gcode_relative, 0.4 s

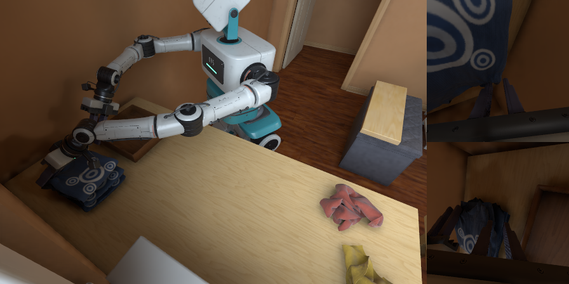R 679 38 84, 51 36 -78, -63 -46 -63, 26. L 837 161 86, 74 -14 -66, 50 78 39, 26. Base. Camera 518 787 690, -31 -64 -71, -90 43 0

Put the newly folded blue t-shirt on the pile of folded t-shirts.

T1 G91 G1 X-25.2 Y-1.9 Z43.3 A-3.4 B5.0 C-0.2 S31.4
T2 G91 G1 X-26.5 Y11.3 Z45.5 A-1.7 B2.0 C-2.1 S29.6
